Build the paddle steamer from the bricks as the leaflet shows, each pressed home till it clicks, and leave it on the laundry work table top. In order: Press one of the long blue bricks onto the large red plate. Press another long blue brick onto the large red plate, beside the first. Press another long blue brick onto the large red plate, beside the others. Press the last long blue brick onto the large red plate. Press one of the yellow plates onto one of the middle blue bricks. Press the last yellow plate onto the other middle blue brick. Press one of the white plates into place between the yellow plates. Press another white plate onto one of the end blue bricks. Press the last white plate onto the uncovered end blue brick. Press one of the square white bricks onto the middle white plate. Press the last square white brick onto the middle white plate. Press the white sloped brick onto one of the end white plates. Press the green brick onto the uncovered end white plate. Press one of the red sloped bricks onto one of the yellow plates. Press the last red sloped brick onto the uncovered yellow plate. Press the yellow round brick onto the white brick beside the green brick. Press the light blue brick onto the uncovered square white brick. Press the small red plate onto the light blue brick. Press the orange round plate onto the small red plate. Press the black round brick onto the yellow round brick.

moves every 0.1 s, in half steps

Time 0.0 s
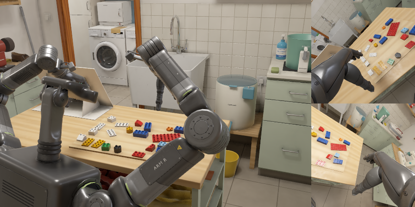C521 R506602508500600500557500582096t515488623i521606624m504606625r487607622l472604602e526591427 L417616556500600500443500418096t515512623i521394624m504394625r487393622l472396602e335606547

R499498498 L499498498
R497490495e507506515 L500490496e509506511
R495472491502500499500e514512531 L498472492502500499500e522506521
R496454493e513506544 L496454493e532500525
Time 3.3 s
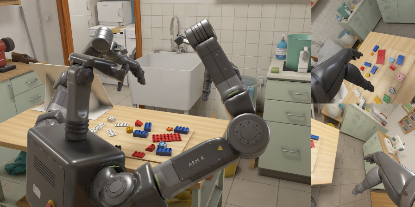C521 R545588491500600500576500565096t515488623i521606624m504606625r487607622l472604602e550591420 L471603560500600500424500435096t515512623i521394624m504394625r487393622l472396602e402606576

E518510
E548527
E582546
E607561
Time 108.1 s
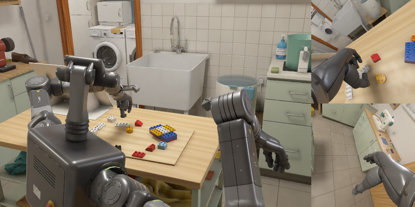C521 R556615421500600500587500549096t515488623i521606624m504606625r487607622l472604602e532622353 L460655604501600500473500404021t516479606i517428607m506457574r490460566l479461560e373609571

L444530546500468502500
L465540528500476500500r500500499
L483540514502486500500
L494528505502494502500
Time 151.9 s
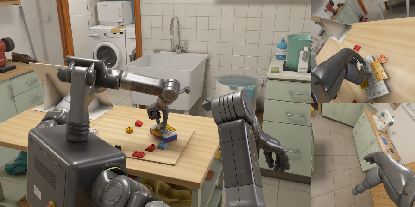C521 R557615421500600500587500549096t515488623i521606624m504606625r487607622l472604602e533622353 L499658584500600499557499418017t517477625i520433626m507455563r490457556l478458551e435596566

L498496500t500501500i501498500
L498492500t500502500i500498500
L498480500t499504500i498495500m500501504r500502504l500501503
L494466501t499502500i497496500m500501507r500501504
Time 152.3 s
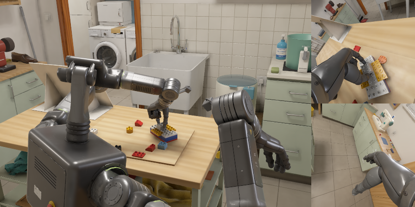C521 R557615420500600500587500549096t515488623i521606624m504606625r487607622l472604602e533622353 L499656584500600499557499418021t517479624i519430626m507456564r490457557l478459552e435596565

L482452500500506500500t499502500i497496500m500502507r500503504l501502506
L464448502500512500500t499501500i498498499m499500506r500501505l500501503e456468502
L428462507500520500500t499501500i498498499m499500504r500500504l500500503
L395480511500528500500m500499503r500499503l500500502
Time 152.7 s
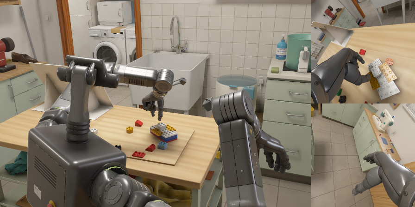C521 R557615420500600501587500549096t515488623i521606624m504606625r487607622l472604602e532621353 L491647584500600500549500413024t516481624i516426625m506457572r490459563l478460557e425590567

L378496510500534500500r500500502
L376498510500538500500r500500502
L376500510500542500500m500500501l501500501e340536508
L380498508500544500500r500501501e339552494
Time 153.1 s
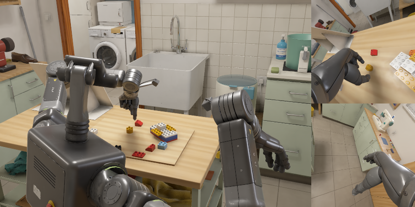C521 R556615421500600500587500549096t515488623i521606624m504606625r487607622l472604602e532622353 L465646587501600500523500403025t516481624i515425625m507456574r490459565l478460559e392595571

L378498508500544500500
L378502508500542500500l500501501
L378508510498542502500
L380516510500540502500
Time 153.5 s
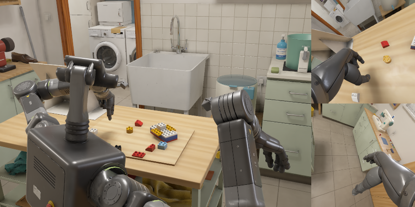C521 R556615421500600500587500549096t515488623i521606624m504606625r487607622l472604602e532622353 L440647588501600500491500400025t515481624i515425625m507457574r490460566l479461560e360616565

L396528509500534502500e405628435
L416540506500526502500
L444546504500518502500
L470546503500514500500
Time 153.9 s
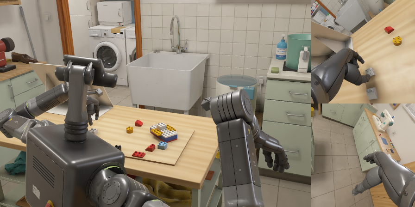C521 R556615420500600500587500549096t515488623i521606624m504606625r487607622l472604602e532621352 L423653590501600500473500404025t515481624i515425625m507457574r490460566l478461560e344639552

L486536501500510500500
L496522500
L500510500
hold
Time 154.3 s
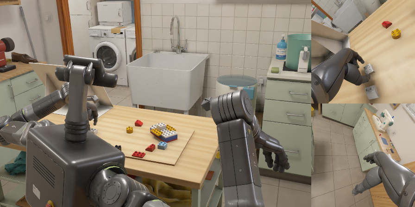C521 R556615420500600500587500549096t515488623i521606624m504606625r487607622l472604602e532621352 L420660590501600500467500406025t515481624i515425625m507457574r490460566l478461560e341644548

hold
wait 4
L504500502
hold
hold
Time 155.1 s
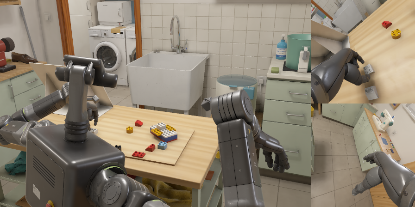C521 R556615420500600500587500549096t515488623i521606624m504606625r487607622l472604602e532621353 L420660590501600500467500406025t515481624i515425625m507457574r490460566l478461560e341643548

hold
L502510500500500502500
L504522500
L504524500
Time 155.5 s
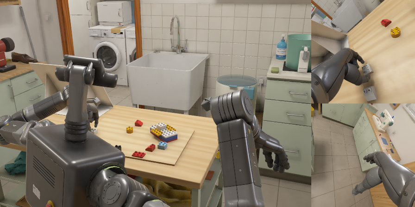C521 R556615420500600500587500549096t515488623i521606624m504606625r487607622l472604602e532621353 L421663590500600500467500406025t515481624i515425625m507457574r490460566l478461560e341643548

L502520500t500497500i500502500
L500512500t500495500i500504500
Lt500495500i500504500
Lt500495500i500504500
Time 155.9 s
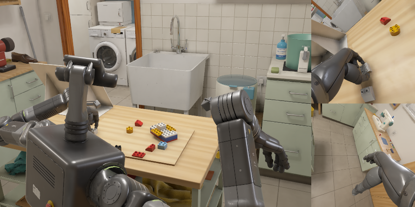C521 R556615420500600500587500549096t515488623i521606624m504606625r487607622l472604602e532621353 L421666590500600500467500406018t516476624i515429625m507457574r490460566l478461560e341643547

Lt500496500i500504500
Lt499496500i499504500
Lt500497499i500502499
Lt500489497i501510497m500500498r500499498l501499498
Lt502482494i503518495m500500497r500500497
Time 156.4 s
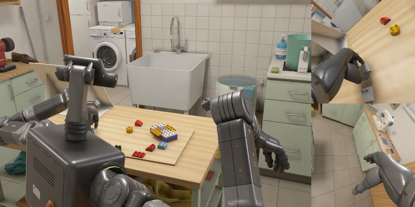C521 R556615420500600500587500549096t515488623i521606624m504606625r487607622l472604602e532621353 L421665590500600500467500406015t515473624i515431625m507456574r490460565l479461559e341644547

Lt502480494i503520495m500500497r500500497l501500497
Li503520494m500500497r500500497l500500497
Lm500500497r500500497
Lm500500497r500500497l500500498
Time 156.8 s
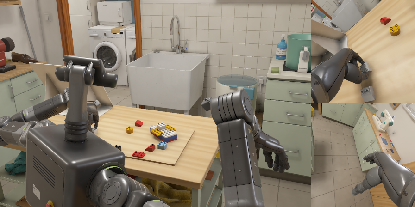C521 R556615420500600500587500549096t515488623i521606624m504606625r487607622l472604602e532621352 L421666590500600500467500406013t515472624i516432625m507456570r490460561l479460556e341644547

Lm500500497r500500497l501499498
hold
L502496500t502480494m500500497r500499497l500499498
L502478500e507500509
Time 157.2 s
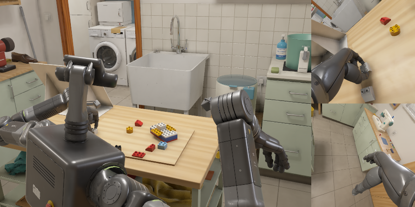C521 R556615420500600500587500549096t515488623i521606624m504606625r487607622l472604602e532621353 L421665590500600500467500406013t515473624i516432625m507456567r490460559l479459553e341643547

L502454500500502500500m500500497l500499498e512494517
L512432501500506500500e521472530
L528420497500510502500m500499498r500499499l500499499e526450542
L563428490500514502500e538426554
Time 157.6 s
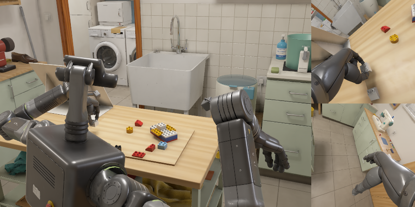C521 R556615421500600500587500549096t515488623i521606624m504606625r487607622l472604602e532622353 L423652590500600500464500407013t515473624i516432625m507456563r490459557l478458551e344638553

L599446484500520500500
L623470482500526500500r499498499
L629486479500528500500
L627496479500530498500
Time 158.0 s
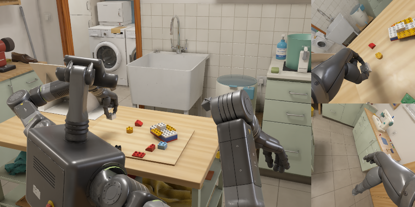C521 R556615421500600500587500549096t515488623i521606624m504606625r487607622l472604602e532622353 L447645586499600501448500415014t515473624i516432625m507455563r490457556l478458551e359620565

L625500479500530498500
L627500479500532498500e592438531
L629500479500532498500
L627498479502528498500
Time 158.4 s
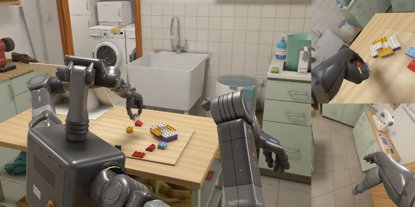C521 R556615421500600500587500549096t515488623i521606624m504606625r487607622l472604602e532622353 L471645582499600500432499427014t515473624i516432625m507455563r490457555l478458551e379607572

L623500480502526498500
L613502481502524496500
L597506484500520496500e583480502
L567518491500514498500e560490500
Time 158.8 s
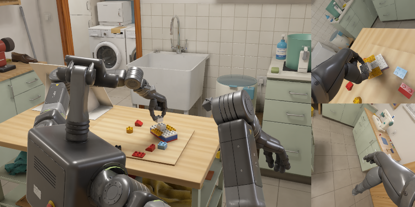C521 R557615421500600500587500549096t515488623i521606624m504606625r487607622l472604602e532622353 L499646577500600500418500442014t515473624i516432625m507455563r490457555l478458551e400601574

L542528496502508498500
L518530500502504498500
L504520500
L496510500
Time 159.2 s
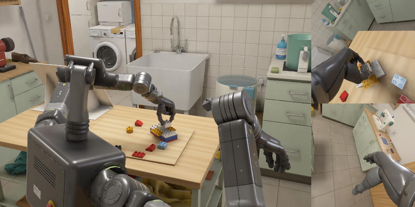C521 R557615421500600500587500549096t515488623i521606624m504606625r487607622l472604602e532621352 L505651576500600501416500445014t515473624i516432625m507455563r490457555l478458551e406602575

L496502500500500498500
hold
hold
hold
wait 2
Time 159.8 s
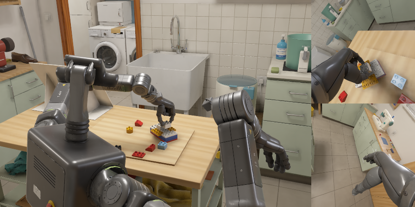C521 R557615421500600500587500549096t515488623i521606624m504606625r487607622l472604602e532621352 L505652576501600501416501446014t515473624i516432625m507455563r490457555l478458551e405602575

L494496501
hold
hold
hold
L496504500
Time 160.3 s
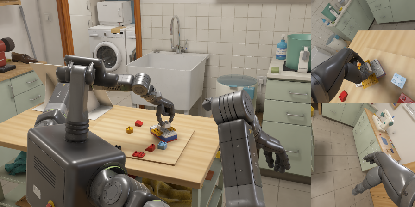C521 R557615421500600500587500549096t515488623i521606624m504606625r487607622l472604602e532621352 L504652576501600501416501446014t515473624i516432625m507455563r490457555l478458551e405602575

L494510503t503480494
L494516503
L494518501
L496516500
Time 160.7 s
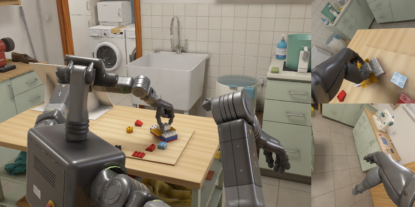C521 R557615421500600500587500549096t515488623i521606624m504606625r487607622l472604602e532621352 L504655577501600501416501445014t516473624i516432625m507455563r490457555l478458551e404604575

L496510502502500500500
hold
hold
hold
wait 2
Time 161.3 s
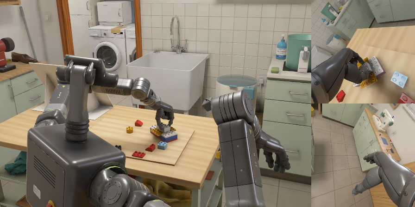C521 R557615421500600500587500549096t515488623i521606624m504606625r487607622l472604602e532621352 L504657577501600502416501446014t516473624i516432625m507455563r490457555l478458551e404605576

L500500500498502500500
L500500500498504502500
hold
L498498500500502500500
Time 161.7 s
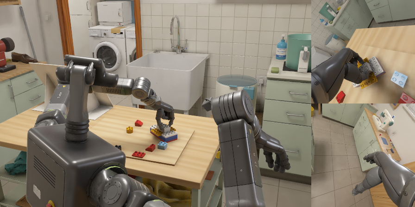C521 R557615421500600500587500549096t515488623i521606624m504606625r487607622l472604602e532621352 L504657577499600501415500447014t516473624i516432625m507455563r490457555l478458551e405605576

hold
hold
hold
L498504500t502476492i503523492
L498512500t502475492i503524492
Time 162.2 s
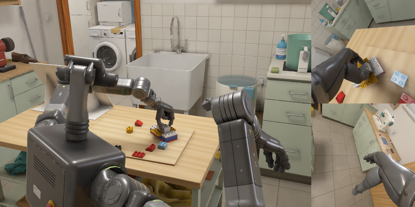C521 R556615420500600500587500549096t515488623i521606624m504606625r487607622l472604602e532621352 L504657577500600501415500448014t516473624i515432625m507455563r490457555l478458551e404605576

L498518500t502475491
L498522500
L498522502
L498520502
L498522502
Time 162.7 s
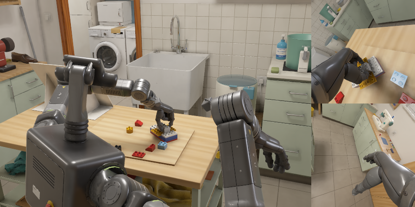C521 R556615420500600501587500549096t515488623i521606624m504606625r487607622l472604602e532621352 L504658577501600501415501448013t515472624i515432625m507455563r490457555l478458551e405606576

L498524502
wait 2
L496512502t501487497i502512497
L496502502t501500500i500501500
L498502502t500501500i500499500
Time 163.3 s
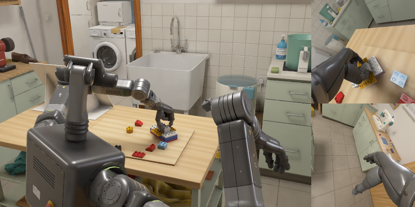C521 R556615420500600500587500549096t515488623i521606624m504606625r487607622l472604602e532622352 L504658577500600501415501448015t516473624i515431625m507455563r490457555l478458551e404606576

L498502500t500501500i500499500
L498500500t500501500i500498500
L498494500t500502500i500498500
L498480500i500498500
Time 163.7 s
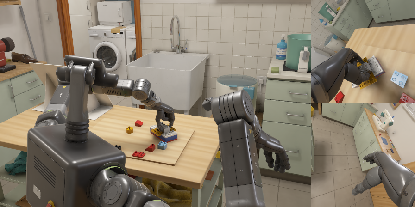C521 R557615421500600500587500549096t515488623i521606624m504606625r487607622l472604602e532621352 L504658577500600501415500448018t516476624i515429625m507455563r490457555l478458551e405606576

L494464499t500503500m500500501
L484450500500504500500t499504500i500498500m500501505r500501502l500500503
L464444500500510500500m500502507r500502506l501502505
L428460501500518500500i501498500m500501507r500502504l501503506
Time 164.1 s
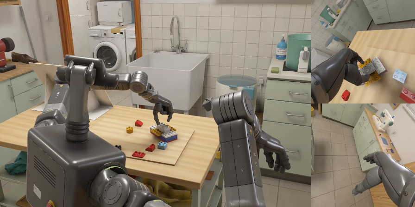C521 R557615421500600500587500549096t515488623i521606624m504606625r487607622l472604602e532621352 L501649577500600501413500450023t515480624i515427625m507457567r490458558l478459554e401604575

L392482501500524500500t500501501m500500506r500501506l500501503
L373494501498530500500r500501505l500500502
L373498501498536500500t500501500m500499503l500500502
L377500500498538500500r500500502
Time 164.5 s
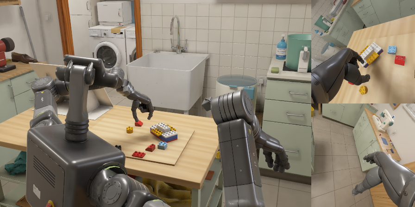C521 R556615421500600500587500549096t515488623i521606624m504606625r487607622l472604602e532621352 L476647577500600501405500470025t515481625i515426625m507457573r490460565l478460558e376612573

L375500501500540500500
L375500499500542502500
L375498501498542502500l501501501
L377498500498540502500
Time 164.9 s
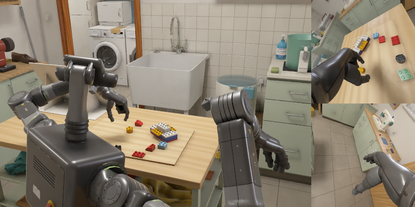C521 R556615421500600500587500549096t515488623i521606624m504606625r487607622l472604602e532621352 L450647577501600501400501499025t515481624i516426625m507456574r490460566l478461559e355624563

L377500500498540500500e440552448
L377508500498538502500e453554451
L382514502498536502500e459550454
L396526501498532502500e467542457
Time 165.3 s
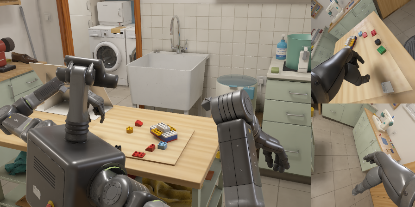C521 R556615421500600501587500549096t515488623i521606624m504606625r487607622l472604602e532622353 L424648577501600501404501526025t515481624i516426625m507456574r490460566l479461560e343635552

L414540501498526502500
L442546502498518502500
L468546501498512502500
L488536501500508502500
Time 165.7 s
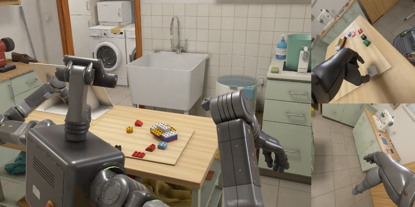C521 R556615420500600500587500549096t515488623i521606624m504606625r487607622l472604602e532622353 L411656577501600500408501539025t515481624i516426625m507456574r490460566l479461560e338641544

L496522502
L500510500500502502500
L500504500
hold
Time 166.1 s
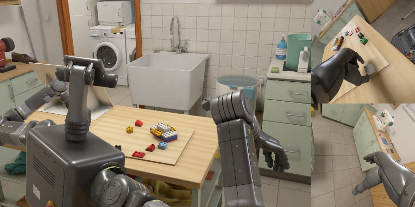C521 R556615420500600500587500549096t515488623i521606624m504606625r487607622l472604602e532622353 L410661577500600500409500542025t515481624i516426625m507456574r490460566l479461560e338642543

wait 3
L502498500
L504498500
hold
L504500500
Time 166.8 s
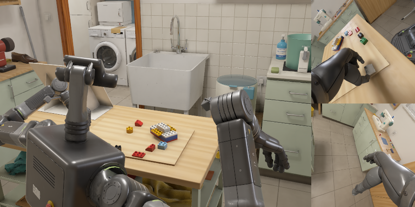C521 R556615421500600500587500549096t515488623i521606624m504606625r487607622l472604602e532622353 L410661577500600500409500542025t515481624i516426625m507456574r490460566l479461560e338642544

hold
hold
L500510502
L500520502
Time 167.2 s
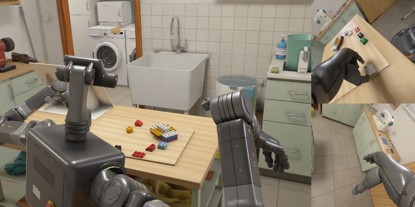C521 R556615421500600500587500549096t515488623i521606624m504606625r487607622l472604602e532622353 L411661577500600500409500542025t515481624i516426625m507456574r490460566l479461560e338642543

L500522500
L502518500t500498500i499501500
L502510500t500495500i499503500
hold
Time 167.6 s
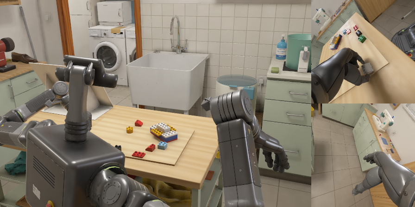C521 R556615421500600500587500549096t515488623i521606624m504606625r487607622l472604602e532622353 L411665577500600500409500542023t515479624i515427625m507456574r490460566l479461560e337642542

Lt500496500i500504500
Lt500497500
Lt500497500i500503500
Lt500497500i500503500
Lt500499500i500503500
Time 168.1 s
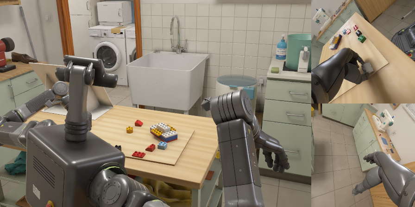C521 R556615421500600500587500549096t515488623i521606624m504606625r487607622l472604602e532622353 L411666577500600500409500542017t515475624i515430625m507456574r490460566l479461560e337642542

Lt500494499i501506499m500500499l500500499
Lt501486497i502513497m500500497r500500497l500500498
Lt502479494i503519494l501500497
Lm500500497r500500497
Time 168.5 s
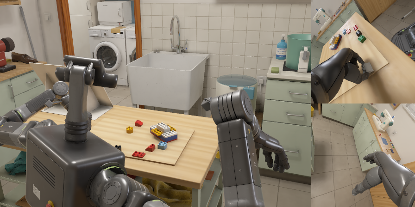C521 R556615421500600500587500549096t515488623i521606624m504606625r487607622l472604602e532622353 L411666577500600500409500542014t515473624i515432625m507456572r490460563l479461557e337642542

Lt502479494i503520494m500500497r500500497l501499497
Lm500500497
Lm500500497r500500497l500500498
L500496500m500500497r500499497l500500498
